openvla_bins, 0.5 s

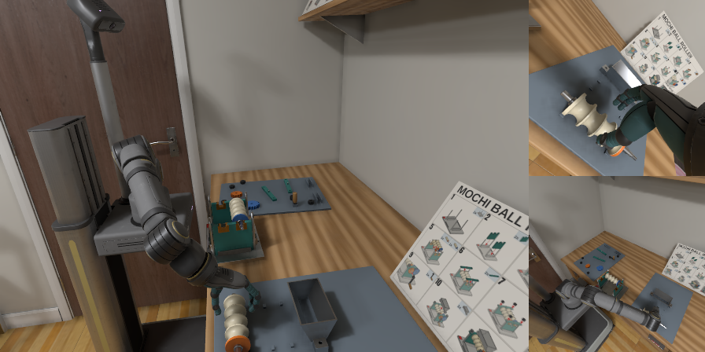R -62 277 650, 5 93 37, 99 -10 12, 57, tips 13 4 104, 20 74 105, 6 74 105. Base. Camera 1391, -5 -93 -37

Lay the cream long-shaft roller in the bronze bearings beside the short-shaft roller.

129 150 137 128 128 128 182 128 128 128 128 128 128 128 128 128 128 128 128
